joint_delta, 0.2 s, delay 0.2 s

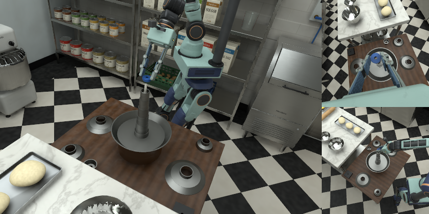R joints 15 20 77 117 131 -30 41, 369 428 431, 36 45 -82, 79 -61 1, 36. Torso joints 416. Base. Camera 537 1191 866, -24 -76 -60, -97 21 12

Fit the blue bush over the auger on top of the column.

R488500485503492508506487
